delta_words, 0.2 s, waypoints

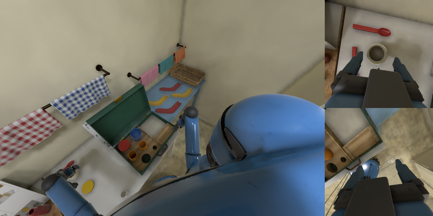R 147 710 386, -8 99 15, 87 0 49, 94. L -610 846 101, -35 89 27, 61 0 79, 89. Base. Head -29 51. Camera 925, 1 79 62, 100 -1 0

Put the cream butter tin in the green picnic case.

R left 1 up 1 L away 1 tipnear 2 tipright 2 B500500500
